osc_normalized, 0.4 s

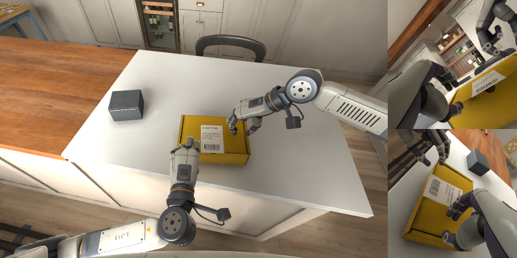R 489 -155 116, 0 1 -100, 25 97 1, 26, tips 15 26 124, 23 67 125, 6 67 125, -10 41 66, -21 39 59. L 422 2 106, 79 -7 -61, -61 5 -79, 28, tips 15 -25 124, 23 -69 125, 6 -69 125, -10 -40 66, -21 -39 59. Base. Head 0 52. Camera 126 0 592, 62 0 -79, 0 -100 0

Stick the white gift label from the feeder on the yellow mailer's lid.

[0.007, 0.051, -0.128, -0.002, 0.002, 0.006, 0.55, 0.000, 0.013, -0.003, -0.001, -0.010, -0.005, 0.000, -0.009, 0.002, 0.000, 0.000, 0.000, -0.001, 0.006, -0.003, -0.007, -0.323, -0.080, 0.000, 0.000, 0.000, 0.44, 0.001, 0.008, 0.000, 0.001, 0.007, 0.000, -0.001, 0.011, 0.000, 0.000, -0.004, 0.006, 0.000, 0.000, 0.000, 0.000, 0.000, 0.000, 0.000, 0.000]
